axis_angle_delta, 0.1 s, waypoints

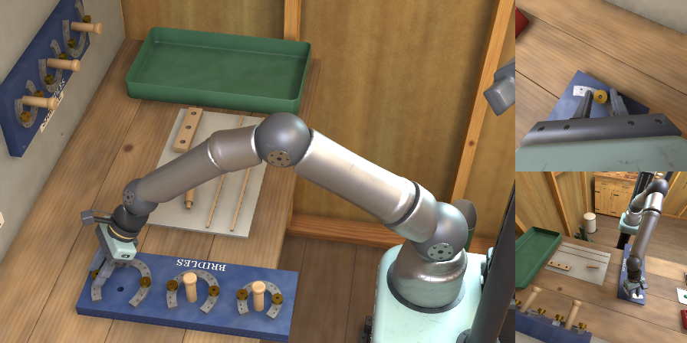R 743 92 53, 45 32 -84, 58 -82 0, 33. Base. Camera 197 1074 1373, 14 -71 -69, -98 -19 0

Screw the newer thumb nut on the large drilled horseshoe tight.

position: 0.0 0.0 0.1; rotation: -0.60 0.80 0.00 2.3
base: 0.0 -0.1 0.0
